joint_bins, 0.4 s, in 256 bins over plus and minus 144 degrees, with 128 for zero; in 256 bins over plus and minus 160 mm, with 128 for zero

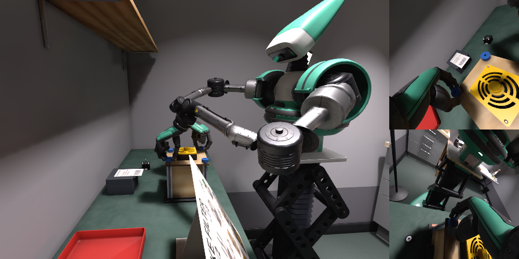R joints 97 36 -106 91 130 -88 -109, 378 -105 176, -1 -1 -100, -93 38 1, 19, tips 15 29 124, 24 62 124, 6 64 124, -10 42 56, -22 41 51. L joints 61 33 -63 103 44 -75 41, 518 37 182, -1 -1 -100, -93 36 1, 20, tips 15 -29 124, 23 -63 125, 6 -65 125, -10 -43 55, -22 -42 50. Torso joints 366. Base. Camera 473 798 450, -7 -98 -21, -100 7 0

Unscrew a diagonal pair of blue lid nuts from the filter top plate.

128 128 128 128 128 128 128 11 129 123 130 128 128 128 128 129 129 128 128 128 128 128 128 128 128 128 128 128 128 128 13 128 128 128 128 128 128 128 128 128 128 128 128 128 128 128 128 128 128 128
